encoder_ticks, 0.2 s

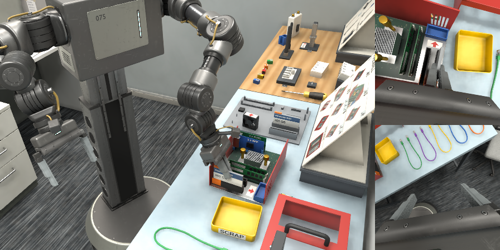R joints 98 66 -93 133 -74 -18 -37, 481 -359 233, 46 9 -88, 20 -98 0, 110. L joints 89 -5 -120 71 -67 -19 14, 629 64 70, 42 19 -89, 42 -91 0, 6. Torso joints 829. Base. Camera 1223 -523 857, -66 48 -58, 61 79 -3
3160,2804,986,3556,1203,1846,1625,110,3056,1996,679,2859,1287,1831,2204,6,829,0,0,2048

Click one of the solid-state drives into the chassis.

3159,2804,985,3557,1204,1844,1626,110,3059,1997,681,2862,1285,1832,2204,16,830,0,0,2048
